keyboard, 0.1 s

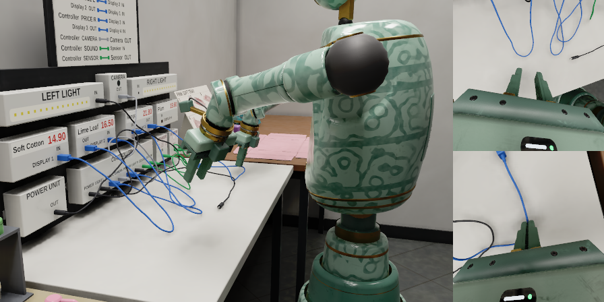R 49 391 1561, -24 96 12, 49 1 87, 2. L -69 267 955, -36 86 36, 71 0 71, 28. Base. Camera 425, 0 22 98, 100 0 0

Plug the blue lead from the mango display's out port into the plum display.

R> d7 f1 w1 q1 z26
